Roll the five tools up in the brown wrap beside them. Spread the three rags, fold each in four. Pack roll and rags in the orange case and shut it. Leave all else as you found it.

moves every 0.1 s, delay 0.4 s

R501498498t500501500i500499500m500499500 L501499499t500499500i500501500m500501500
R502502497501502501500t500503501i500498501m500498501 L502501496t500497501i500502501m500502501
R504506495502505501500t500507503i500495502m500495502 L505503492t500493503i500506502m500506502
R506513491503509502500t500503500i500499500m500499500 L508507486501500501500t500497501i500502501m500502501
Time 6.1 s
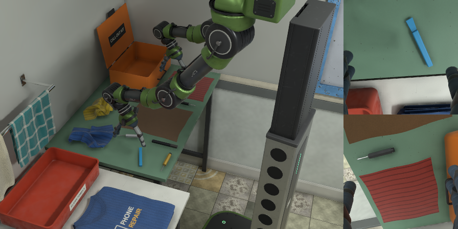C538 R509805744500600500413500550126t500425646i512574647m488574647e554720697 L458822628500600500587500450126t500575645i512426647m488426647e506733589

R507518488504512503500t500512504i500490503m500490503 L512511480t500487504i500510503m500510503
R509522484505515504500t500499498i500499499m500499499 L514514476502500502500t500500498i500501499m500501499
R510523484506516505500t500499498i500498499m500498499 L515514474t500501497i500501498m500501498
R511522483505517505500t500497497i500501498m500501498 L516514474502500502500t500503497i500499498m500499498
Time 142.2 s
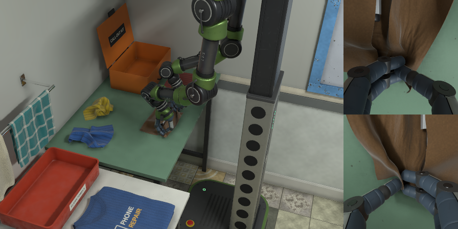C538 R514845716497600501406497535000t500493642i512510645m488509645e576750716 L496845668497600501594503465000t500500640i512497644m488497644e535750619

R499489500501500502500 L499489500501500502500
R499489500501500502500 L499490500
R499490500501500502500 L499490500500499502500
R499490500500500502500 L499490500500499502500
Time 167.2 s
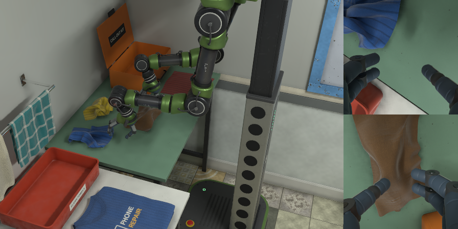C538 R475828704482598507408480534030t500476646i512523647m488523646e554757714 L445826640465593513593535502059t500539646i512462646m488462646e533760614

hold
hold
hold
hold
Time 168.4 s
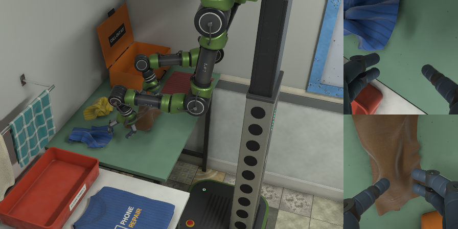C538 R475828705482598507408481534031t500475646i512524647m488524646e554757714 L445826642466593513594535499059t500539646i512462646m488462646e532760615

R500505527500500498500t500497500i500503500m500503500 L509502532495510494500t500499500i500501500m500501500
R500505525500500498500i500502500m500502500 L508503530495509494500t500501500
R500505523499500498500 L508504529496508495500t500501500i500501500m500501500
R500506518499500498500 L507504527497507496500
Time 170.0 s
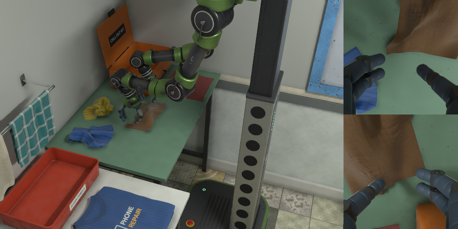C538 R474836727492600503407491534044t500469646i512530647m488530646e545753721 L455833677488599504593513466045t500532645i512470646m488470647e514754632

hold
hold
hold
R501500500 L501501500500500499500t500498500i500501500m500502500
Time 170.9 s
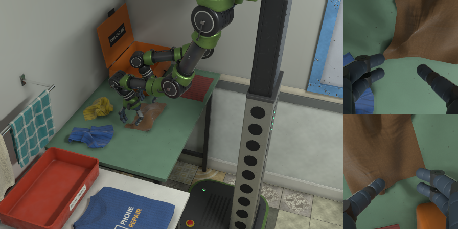C538 R475837727492600503407491534044t500469646i512530647m488530646e545753721 L455837678492600503594509466044t500531645i512470646m488470646e510752635

R499505500499500499500m500499500 L501505500499500499500i500499501
R500506500500500499500t500501500i500499500 L501506501t500501500
R499506500500500499500m500499500 L501506501500500499500t500499500
R499505500500500499500 L501505501500500498500i500501500m500501500
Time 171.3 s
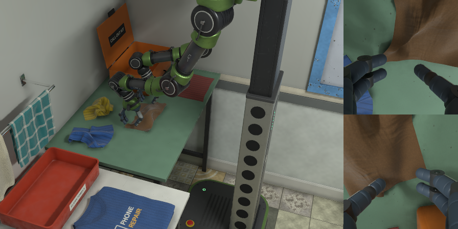C538 R474839727493600502406493535042t500470646i512529647m488529646e543752721 L455839678493600503594507466040t500529645i512472646m488472646e509751636

R500505499500500498500t500501500i500499500m500499500 L501505501
R500506500m500500501 L501506500
R499506500499500499500t500504499i500497499m500497500 L501506500499500499500i500501500
R499506500499500499500t500501500i500499500m500499500 L501505501t500499500m500501500
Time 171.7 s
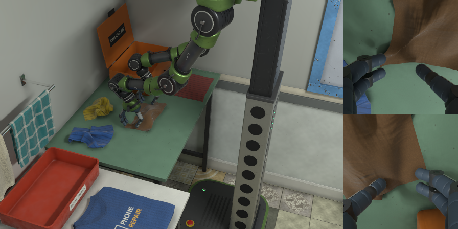C538 R473841727495600502406494535041t500471646i512529647m488529646e540751721 L455841679495600502594506466041t500530646i512471647m488471647e507750637

R500505500t500501500i500499500m500498500 L501505501499500498500i500501500
R500505500500500499500 L502506501
R500504500500500499500 L501504501
R500504500 L501504500
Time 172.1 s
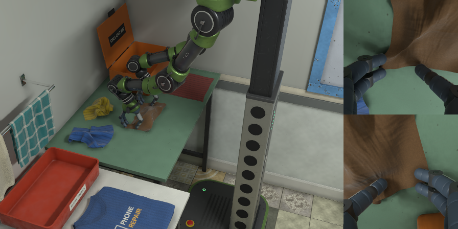C538 R473843727496600501406496535037t500473645i512527646m488527647e536749722 L455843679496600501594504466040t500529646i512472647m488472647e505749639

hold
R500504500500500500500
hold
Lt500501501
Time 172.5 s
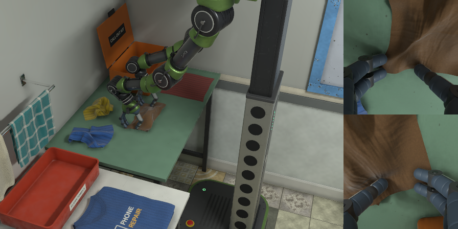C538 R473845727498600501406498535036t500473645i512527647m488526647e533747722 L455845680498600500594502466038t500528645i512472647m488473647e501746641

Rt500500501 L501503500
Rm500501500 Lt500501501
Rt500502501i500498500m500499500 Lt500499501i500502500m500502500
Rt500506499i500495499m500495499 Lt500495499i500505499m500505499
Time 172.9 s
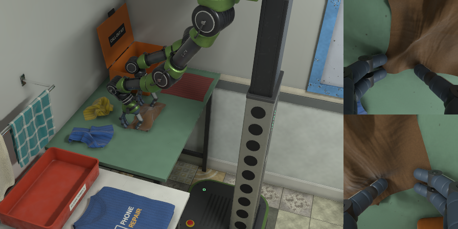C538 R473845727499600501406499535037t500472645i512526647m488526647e531746723 L455845680499600500594501465038t500528645i512473647m488473647e500745642

Rt500513496i500490497m500489497 Lt500488497i500510498m500510498
R501503500t500517494i500488496m500487496 Lt500485495i500511497m500512497
Rt500510497i500492498m500492498 Lt500491498i500507499m500507499
R502501499t500502501i500497501m500497501 L502501499t500498500
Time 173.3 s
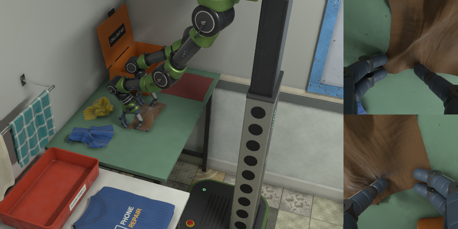C538 R473845727499600501406499535036t500473645i512525646m488525647e531746723 L456845680499600500594501465037t500527645i512473647m488474647e500745642

Rt500497503i500501502m500501502 Lt500502502i500500501m500500501
R503500499t500496503 Lt500503502i500499501m500499501
Li500499501m500499501
Rt500496502i500502501m500503501 Lt500503502i500498501m500498501
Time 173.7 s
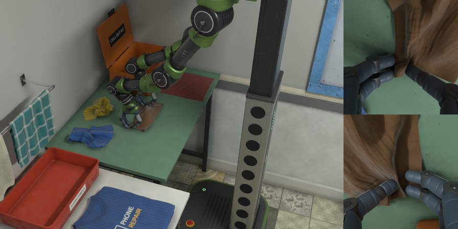C538 R472846727499600501406498535010t500487641i512514643m488514643e531746723 L455845680498600501594502466013t500515642i512484644m488484644e501746642

Rt500493502i500505501m500506501 L502501499t500506502i500496501m500495501
Rt500491503i500507502m500508502 Lt500508502i500494501m500494501
R503502499t500491502 Lt500509502i500495501m500494501
Rt500491502i500506501m500506501 Lt500508502m500495501
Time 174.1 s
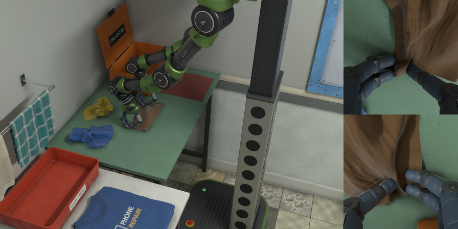C538 R472845727498600501406498535012t500486643i512515645m488514645e532747723 L455845680498600501594502466016t500516643i512483645m488483645e501746642

Rt500491502i500505501m500505501 Lt500508502m500495501
Rt500492502i500505501m500505501 Lt500508502m500496501
Rt500495502i500502501m500502501 Lt500504502i500501500m500500501
Rt500503500i500496499m500496499 L503503498t500497500i500504499m500504500
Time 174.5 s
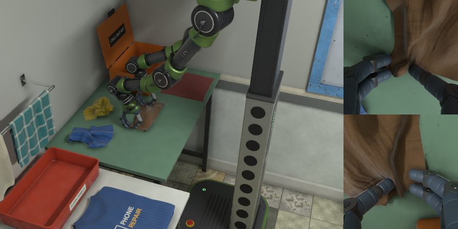C538 R472845727498600501406498535022t500481644i512520646m488520646e532747723 L455845680498600501594502466025t500520644i512478646m488479646e501746642

Rt500510497i500491497m500491497 Lt500490497i500509498m500509498
Rt500515494i500487496m500487496 Lt500484494i500512496m500513496
Rt500511496 Lt500490497i500508498m500508498
Rt500503500i500496500m500496500 Lt500497500i500503500m500503500
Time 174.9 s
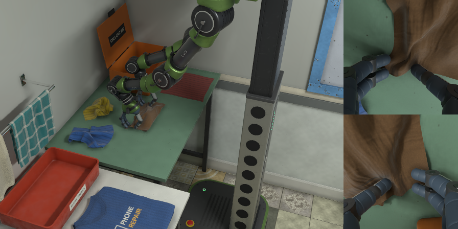C538 R472845727498600501406498535028t500478645i512523647m488523647e532747723 L455845680498600501594502466029t500523645i512477647m488476647e501746642

Rt500499502i500500501m500500501 Lt500502502i500500501m500499501
R503500499t500496503i500502502m500503502 Lt500504502i500498501m500498501
Rt500493503i500505503m500506503 L503500499t500507503i500495502m500495502
Rt500491503i500507503m500507503 Lt500509503i500493502m500494502
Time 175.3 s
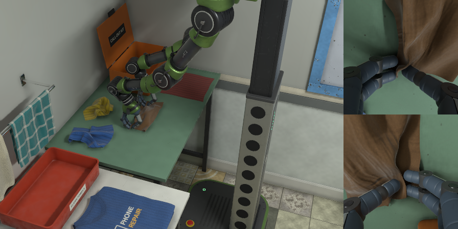C538 R473846727498600501406498535004t500491640i512512643m488511643e532747723 L456846680498600501594502466005t500510641i512488644m488487643e501746641

Rt500491503i500507503m500507503 Lt500509503m500494502
Rt500492503i500507502m500507502 Lt500509503i500495501m500495502
R502502500t500495503i500505502m500505502 Lt500502502i500500501m500499501
Rt500495502 L502502498t500496499i500505499m500504499
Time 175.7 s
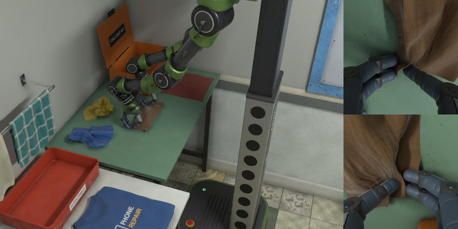C538 R473845727498600501406498535011t500486643i512514645m488514645e533747722 L456845680498600501594502466013t500514643i512484646m488484645e502746641

R504503499t500495502 Lt500491497i500510497m500508498
Lt500491497i500509497
Lt500496499i500504499m500504499
Rt500494502 Lt500501501m500500501
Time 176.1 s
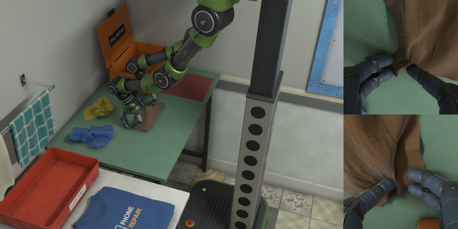C538 R473845727498600501406498535018t500483645i512518646m488518647e532747722 L456845680498600501594502466017t500516644i512482647m488482646e502746641

Rt500500501i500499500m500499500 L502500500i500500501
Rt500507498i500494498m500494498 L503500499t500504502i500498501m500498501
Rt500512495i500489496m500489496 Lt500506503i500496502m500496502
Rt500512495i500490497m500490497 L502501499t500507503i500496502m500496502
Rt500506498i500495499 Lt500507503i500496501m500496502
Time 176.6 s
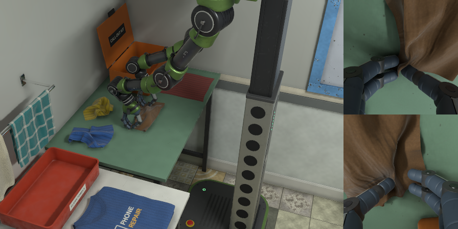C538 R473845727498600501406498535019t500483645i512518647m488518647e533748722 L456845679498600501594502466003t500509642i512489644m488489644e502747641

Rt500500501i500499501m500499501 Lt500508503i500497501m500496502
Lt500505502i500499501m500497501
Lt500500501i500503499m500501500
R502501499t500499501i500501501m500501501 Lt500496499i500506498m500504499
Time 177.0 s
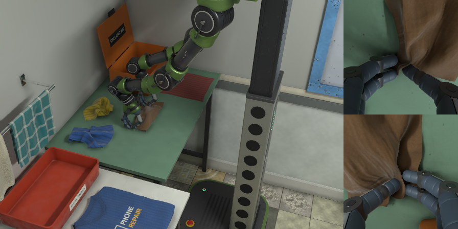C538 R473845727498600501406498535001t500492642i512510644m488510644e533748722 L456845679498600501594502466008t500512644i512487646m488487645e502747641

Rt500498501i500502501m500502501 L503502499t500494498i500507498m500506498
Rt500499501i500501501m500501501 L502502499t500493497i500507498m500506498
R503501499t500504499i500497500m500497500 Lt500488494i500510496m500510496
Rt500510496i500493498m500493498 L502501499t500486493i500513495m500512495
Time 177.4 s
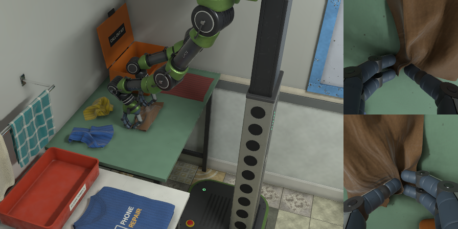C538 R473845727498600501406498535000t500492643i512509644m488509644e533748722 L456845679498600501594502466011t500513644i512485647m488486646e502747641

R504501499t500518490i500486494m500486494 L503500499t500485492i500514494m500513495
R504501499t500519489i500485493m500485493 Lt500485492i500514494m500512495
R504501499i500485493m500484493 L503500499t500485492m500512495
Rt500519489 Li500515493
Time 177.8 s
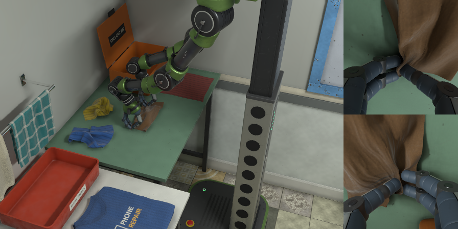C538 R473845727498600501406498535000t500492643i512509644m488509645e533748722 L457845679498600501594502466000t500505641i512492644m488493644e503747641

Lm500512494
hold
hold
hold
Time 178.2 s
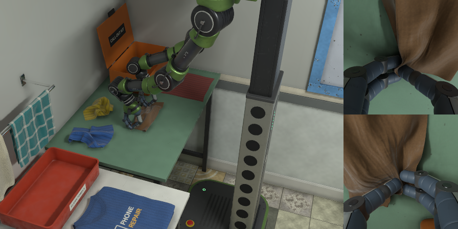C538 R474845727498600501406498535000t500492643i512508644m488509645e534748722 L457845679498600501594502466000t500504641i512493644m488495643e503748640

hold
hold
hold
hold
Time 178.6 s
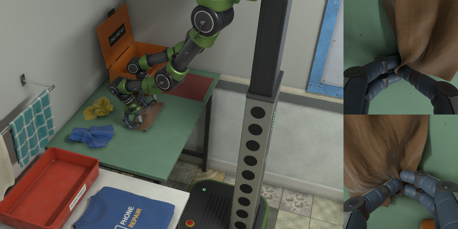C538 R474845727498600501406498535000t500492643i512508644m488509645e534748722 L457845679498600501594502466000t500504641i512493644m488495643e503748640

hold
R503498499500500501500 L502497499
R504495499500500502500 L503494499501500501500
R505489499501500503500 L504488499501500503500
R505484499502500505500 L505484498502500505500
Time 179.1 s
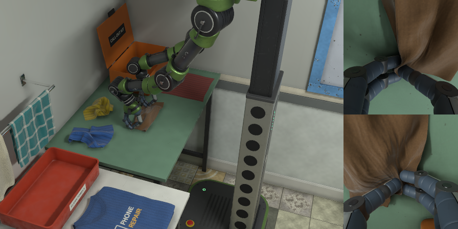C538 R474845727498600501406498535000t500492643i512508644m488509645e534748722 L457845679498600501594502466000t500504641i512493644m488495643e503748640

R506482498502500505500 L506482498502500506500
R507483498502500505500 L506482497502500506500
R507484498502500505500 L507484498502500505500
R508485498502500505500 L508485498502500505500
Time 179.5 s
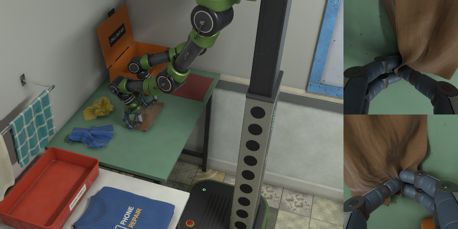C538 R475843726496600502406495535000t500493643i512507644m488508645e541752721 L458843679496600502594504466000t500504641i512493644m488495643e508751637

R510486497502500506500 L510486497502500505500
R512486497502500506500 L512486497502500506500
R514487496502500506500 L514487496502500506500
R514487496502500505500 L515487497502500506500
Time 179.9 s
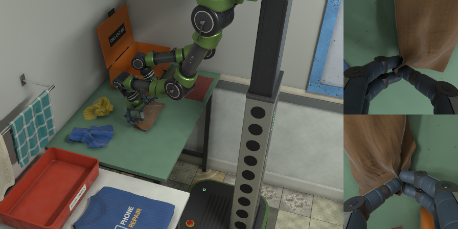C538 R477838726490599504407489534000t500493643i512507644m488509645e548754720 L459838678490599504593511466000t500504641i512493644m488495643e515754633

R515488497502500505500 L515488496502500505500
R515489497502500505500t500519489 L514489497502500505500
R515490497501500505500 L515490497502500505500
R515491496501500505500 L516491497502500505500
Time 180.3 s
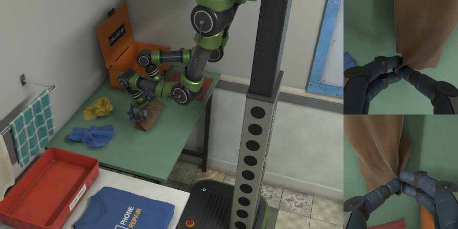C538 R481832725482598507408481534000t500493643i512507644m488509645e560758718 L464832677482598507592519466000t500504641i512493644m488495643e525758626

R516492497502500505500 L517492496502500505500
R517493496502500505500 L517493496502500505500
R518493496502500505500 L517493496501500505500
R518494496502500505500 L518494497501500505500
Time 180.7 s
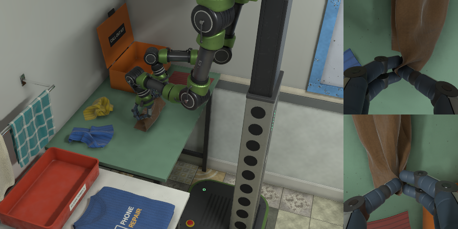C538 R485829724477597509409476534000t500493643i512507644m488509645e567759717 L468829676477597509591525467000t500504641i512493644m488495643e530759622

R518495497502500505500 L518495496502500505500
R518496497502500505500 L518496496502500505500
R518498496501500505500 L517498496502500504500
R518500495501500504500 L517500496502500504500
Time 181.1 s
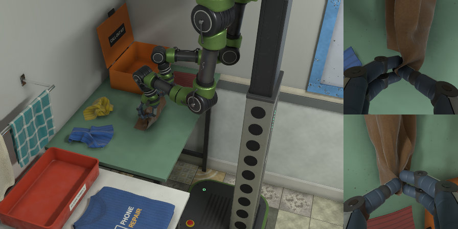C538 R490826723471595511411469533000t500493643i512507644m488509645e577760716 L473826675471595511589531467000t500504641i512493644m488495643e537760617

R517502495501500504500 L518502495501500504500
R517503495501500504500 L518503495501500504500
R517504495501500504500 L518504494501500503500
R517504495501500503500 L517505494502500503500
